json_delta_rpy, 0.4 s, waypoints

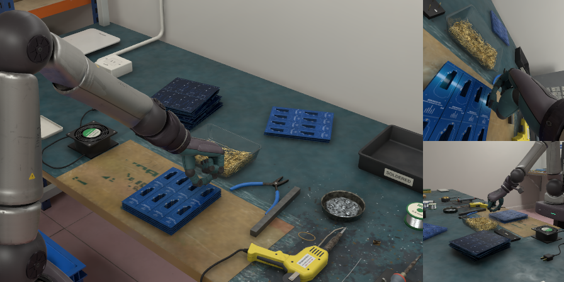R 530 -14 35, -1 -31 -95, 99 -11 2, 0, tips 18 40 107, 19 51 108, 7 45 62, -10 42 56, -22 41 51. Base. Camera -263 -746 821, 63 57 -53, 67 -74 -1

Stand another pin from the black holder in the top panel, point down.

{"arm": {"position": {"x": 0.4, "y": -0.7, "z": -3.8}, "thumb": {"thumb_x": 4.0, "thumb_y": 21.9, "thumb_z": -17.0}, "index": {"index_x": 4.9, "index_y": -19.5, "index_z": -16.3}, "middle": {"middle_x": 0.0, "middle_y": 0.0, "middle_z": -0.1}, "ring": {"ring_x": -0.1, "ring_y": 0.2, "ring_z": -0.3}, "little": {"little_x": 0.7, "little_y": -0.8, "little_z": 0.7}}, "base": {"forward": -0.4, "left": 0.0, "turn_left": 0.0}}
